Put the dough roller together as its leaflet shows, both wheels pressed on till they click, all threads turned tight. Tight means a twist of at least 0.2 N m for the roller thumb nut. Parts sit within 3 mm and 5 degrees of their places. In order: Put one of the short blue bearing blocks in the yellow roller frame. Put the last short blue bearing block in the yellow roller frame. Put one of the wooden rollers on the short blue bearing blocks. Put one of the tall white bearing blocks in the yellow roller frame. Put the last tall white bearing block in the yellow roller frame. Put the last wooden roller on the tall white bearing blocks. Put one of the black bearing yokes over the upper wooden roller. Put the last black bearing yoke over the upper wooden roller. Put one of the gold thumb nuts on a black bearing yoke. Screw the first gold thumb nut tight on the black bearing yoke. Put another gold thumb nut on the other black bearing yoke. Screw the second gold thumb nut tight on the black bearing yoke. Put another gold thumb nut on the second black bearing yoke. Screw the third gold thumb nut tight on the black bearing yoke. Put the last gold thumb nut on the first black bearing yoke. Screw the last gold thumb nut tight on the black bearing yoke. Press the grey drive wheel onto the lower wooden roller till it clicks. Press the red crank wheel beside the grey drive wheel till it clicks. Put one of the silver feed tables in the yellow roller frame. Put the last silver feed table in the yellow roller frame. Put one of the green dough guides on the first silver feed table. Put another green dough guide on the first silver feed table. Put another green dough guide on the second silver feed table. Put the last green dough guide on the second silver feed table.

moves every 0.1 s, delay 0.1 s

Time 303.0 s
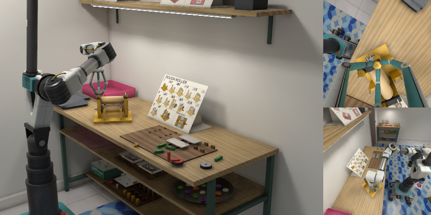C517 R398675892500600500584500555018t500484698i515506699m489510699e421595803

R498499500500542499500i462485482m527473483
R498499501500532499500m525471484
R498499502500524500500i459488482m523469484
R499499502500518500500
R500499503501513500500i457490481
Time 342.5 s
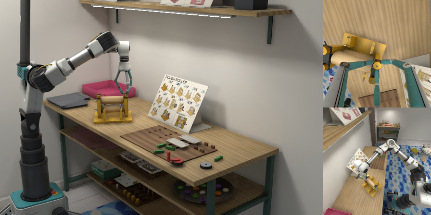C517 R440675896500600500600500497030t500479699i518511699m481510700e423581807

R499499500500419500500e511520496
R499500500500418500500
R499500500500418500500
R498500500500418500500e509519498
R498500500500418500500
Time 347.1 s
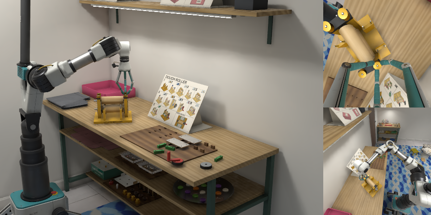C517 R440675895500600500589500546019t500485699i515508699m486508699e426586806

R499499501500577500500
R499499501500577500500
R500499501500577500500e486481509
R500499501500577499500
R499499501500573499500
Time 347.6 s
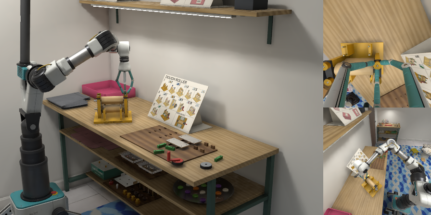C517 R439675896499600500585500447019t500485699i515508699m486508699e421579809

R499499500500554499500e488486508
R500499500
hold
R500499500500505500500m521490492
hold
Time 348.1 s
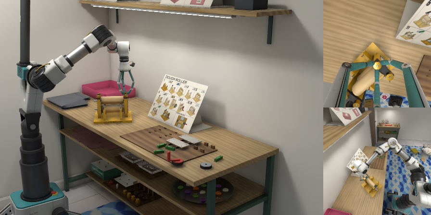C517 R439675896500600500534500406019t500485699i515508699m486508699e416573812

hold
R500499500500499500500t500510497i485493495m516492495
R500499500500497500500t500504499i495498498m505497498
R499499500500494499500t500499500i501500500m499500500
R499499500500491499500t500499500i501501500m499500500
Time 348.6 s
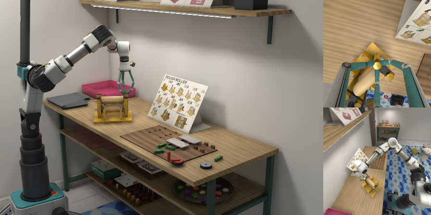C517 R439675896499600500533500406020t500485699i515508699m485508700e416573812

R499499500500483499500t500498500i502501500m499500500
R499499500500472500500t500498500i502501500m499501500e508510496
R499499500500454500500t500497500i502501500
R498500500500438500500t500498500m499501499e515519492
R498500500500427500500m498501499
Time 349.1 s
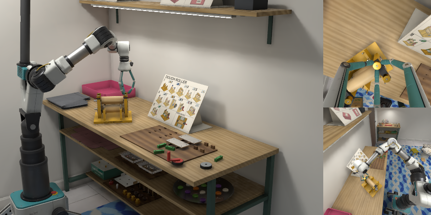C517 R440675896500600500558500418027t500481699i517510699m482510700e418575810

R498500500500422500500t500499500e516523492
R499499500500419500500i501500500m499501500
R499500500500418500500t500498500e514523494
R499499500500418500500
R499499500500418500500e512522496
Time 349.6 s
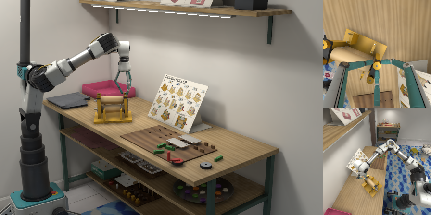C517 R440675896500600500600500508030t500479699i519510699m481511699e424584806

R499499500500418500500
R499500500500418500500e509519498
R499500500500418500500
R499500500500418499500
R498500500500418499500e508519500
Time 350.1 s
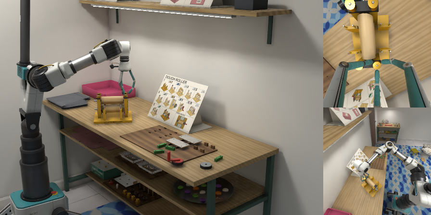C517 R440675896500600500537500593031t500478699i519510699m481511699e429591805

R498499500500418499500
R498499501500418500500e505515499
R498499501500418500500
R499500501500418500500e505516500
R499500500500418499500
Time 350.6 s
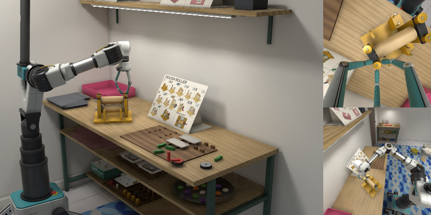C517 R440675896500600500433499574031t500478699i519510699m481511699e431598804

R499500500500418499500e504514501
R498499500500418499500
R498499500500418500500e503512502
R498499500500422500500
R499500500500443500500
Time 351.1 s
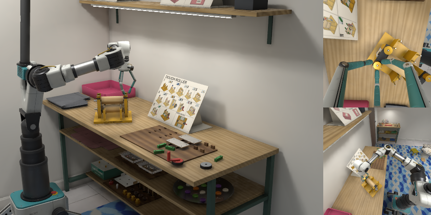C517 R440675896500600500404500473031t500478699i519510699m481511699e433603804

R499500501500467499500
hold
R498500500
R498500500500498500500
hold
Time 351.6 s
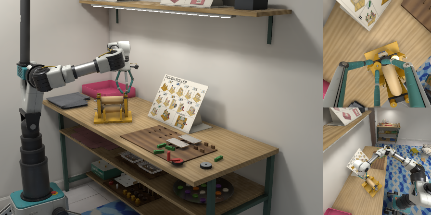C517 R440675896500600500429500430031t500478699i519510699m481511699e433606804

hold
hold
R498499500500501500500t500502500i498499500m502499500
R498500500500503500500t500504500i496498500m504498500
R498500500500504500500
R499500500500505500500t500504500i496498500m504498500
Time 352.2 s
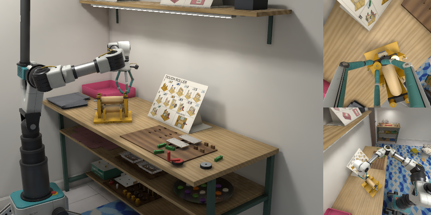C517 R440675896500600500429500430027t500480699i517510699m482510699e433606804

R499500501500509500500t500504500i496498500m504498500
R499500501500516500500t500500501i500501500m500500501e499496500
R498500501500534500500t500503499i494497498m506496498
R498500500500552500500t500508497i487493495m512492495
R498499500500566500500t500513495i482491493m517489493e497489502
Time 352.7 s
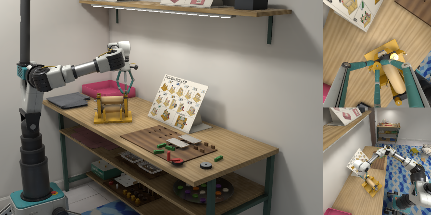C517 R440675896500600500417500444023t500483700i516508700m485509700e433605804

R499499501500573500500i482492493
R498498501500575500500i482493493
R498498501500576500500i481493493m517489493e496488502
R499498501500576500500t500512496i480492493m517488493
R499498501500577500500
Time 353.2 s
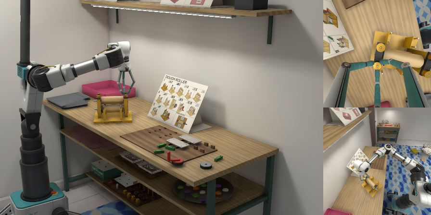C517 R440675896500600500406500534019t500485698i515506699m486509699e432601804

R499498501500577500500i480493493e495486501
R499498501500577500500
R499498501500577500500
R499499501500577500500e494485503
R499498501500577500500
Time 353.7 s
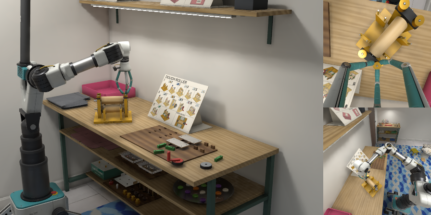C517 R440675896500600500482500598019t500484699i515506699m486508699e430595804

R499498501500577500500e492482503
R499498500500577500500
R499498500500577500500
R499498500500577500500e491483504
R499498500500577500500i480494493m518489492
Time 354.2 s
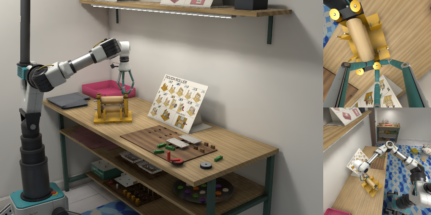C517 R440675896500600500576500566019t500484699i514506699m486508699e427589805

R499498500500577500500e489481507
R499498500500577500500
R499498500500577500500e487480508
R499498500500576500500
R499498500500576500500e485480511
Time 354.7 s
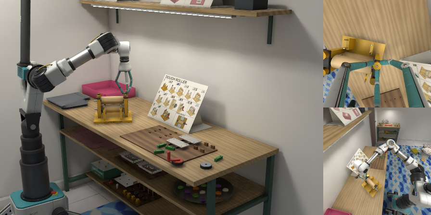C517 R440675896500600500595501468019t500484699i514507699m486508699e423581808

R498498500500573499500
R498498500499554499500
hold
R498498500500514500500
hold
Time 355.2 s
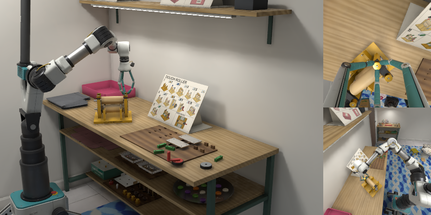C517 R440675896500600500539500408019t500484698i514507699m486509699e417574811

hold
hold
R498498500500499500500t500509497i485495495m514491494
R498498500500497500500t500503499i495498498m505497498
R498498500500495500500t500499500i501500500m499500500
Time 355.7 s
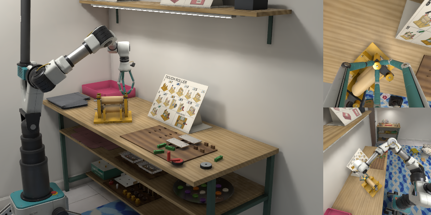C517 R440675896500600500535500406020t500484698i514507699m486509699e417574811

R498498500500492500500t500499500i501501500m499501500
R498498500500483500500t500498500i501501500m499501500
R499499500500473500500t500498500i501501500m498501500e507509497
R499500500500461500500t500498500i502501500
R499500500500450500500
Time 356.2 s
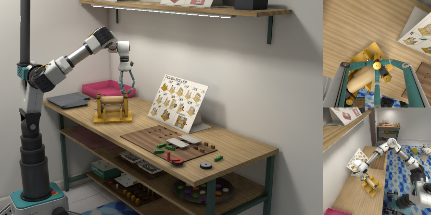C517 R440675896500600500554500416025t500481699i517509699m483510700e419575810

R498500500500443500500m499501500e513518494
R499500500500440500500t500499500i501501500
R498499500500439500500t500498501
R499499500500439499500m499500500e510516495
R499499500500439500500i500501500
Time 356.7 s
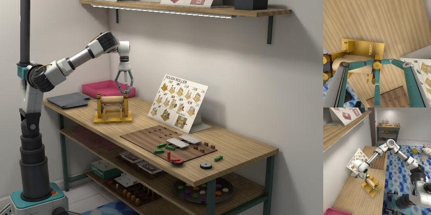C517 R440675896500600500597500477030t500479699i519510699m482511700e423581807

R499499500500442500500
R499500500500457500500
R499500500500475500500
hold
hold
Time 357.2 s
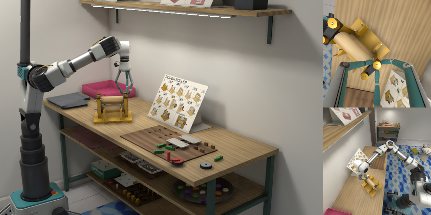C517 R440675896500600500593500537030t500478700i519511699m481511700e426587806

hold
hold
Rt500503500i498499500m503498500
Rt500505500i496498500m505497500
Rt500505500
Rt500506500i496498500m505497500
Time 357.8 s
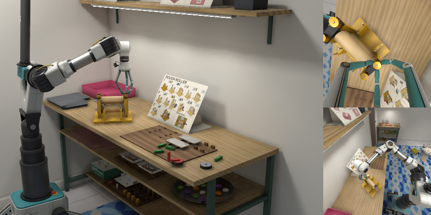C517 R440675896500600500592500539025t500481700i517510699m483509700e426587806

Rt500502499i499499499m502499499
R499500500500501500500t500512496i486492495m514492495
Rt500522491i473484488m527484487
R499500500500502500500t500529487i465479482m536479481
R499499500500504499500
R499499500500506499500t500527489i465482483
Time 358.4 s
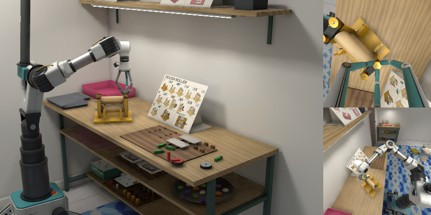C517 R440675896499600500593500538018t500485699i514507699m487508699e426587806

R499499501500511500500e497495502
R499499501500517500500i465483483m534478482
R499499501500527500500
R499499500500534500500
R499499500500537500500i464484483m533477482
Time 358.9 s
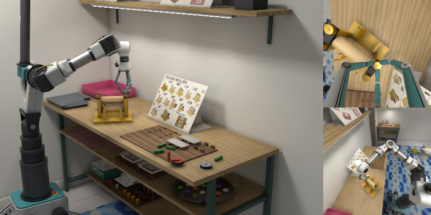C517 R440675896500600500598500521018t500485698i514506699m487509699e425585806

R499499500500535500500
R499499501500532500500i463486483m532476482e494491504
R499499501500530500500
R499499501500526500500i462487483m531474482
R499499501500522499500
